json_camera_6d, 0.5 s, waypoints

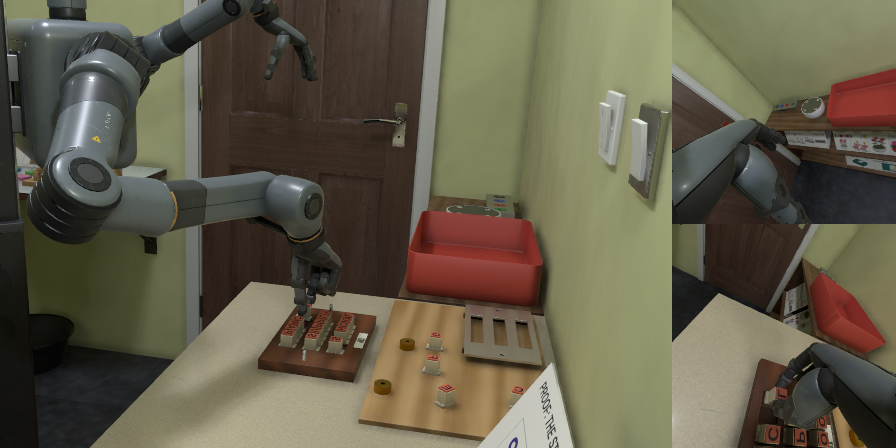R -51 143 1219, -15 98 16, 52 -6 85, 3, tips 17 34 123, 25 60 124, 6 45 63, -14 43 57. L -108 -355 1650, -5 96 26, -83 10 -54, 96, tips 17 13 122, 29 -106 123, 6 -107 125, -18 -107 121. Camera 506, 5 -96 -26
{"right": {"position": [-0.051, 0.143, 1.219], "rotation": [-0.842, -0.209, 0.498, 0.519, -0.063, 0.852], "gripper": 0.003, "thumb": [0.017, 0.034, 0.123], "index": [0.025, 0.060, 0.124], "middle": [0.006, 0.045, 0.063], "ring": [-0.014, 0.043, 0.057]}, "left": {"position": [-0.108, -0.355, 1.650], "rotation": [0.550, 0.244, -0.799, -0.834, 0.102, -0.543], "gripper": 0.096, "thumb": [0.017, 0.013, 0.122], "index": [0.029, -0.106, 0.123], "middle": [0.006, -0.107, 0.125], "ring": [-0.018, -0.107, 0.121]}}

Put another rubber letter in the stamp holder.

{"right": {"position": [-0.051, 0.149, 1.220], "rotation": [-0.844, -0.195, 0.500, 0.530, -0.157, 0.833], "gripper": 0.000, "thumb": [0.020, 0.048, 0.119], "index": [0.024, 0.046, 0.119], "middle": [0.006, 0.045, 0.063], "ring": [-0.013, 0.042, 0.057]}, "left": {"position": [-0.109, -0.356, 1.649], "rotation": [0.548, 0.244, -0.800, -0.835, 0.103, -0.541], "gripper": 0.096, "thumb": [0.017, 0.013, 0.122], "index": [0.029, -0.106, 0.123], "middle": [0.006, -0.107, 0.125], "ring": [-0.018, -0.107, 0.121]}}
